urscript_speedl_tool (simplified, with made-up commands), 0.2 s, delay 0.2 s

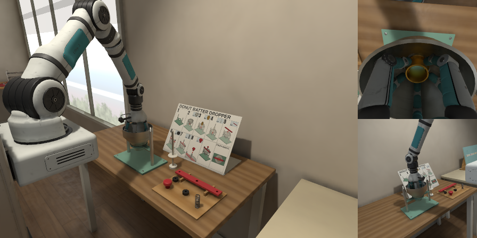R -219 466 1089, 0 100 0, 8 0 100, 53, tips 0 -34 146, 33 -10 146, 20 28 146, -21 28 146, -34 -11 147. Base. Camera 609, 0 32 95, 100 1 0

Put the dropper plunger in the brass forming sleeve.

speedl(in_tool([-0.009, -0.008, -0.194, -0.02, 0.01, 0.02]), a=5)
rq_move(165)
set_thumb([0.000, 0.000, 0.000])
set_index([0.000, 0.000, 0.000])
set_middle([0.000, 0.000, 0.000])
set_ring([0.000, 0.000, 0.000])
set_little([0.000, 0.000, 0.000])
set_base([0.000, 0.000, 0.00])
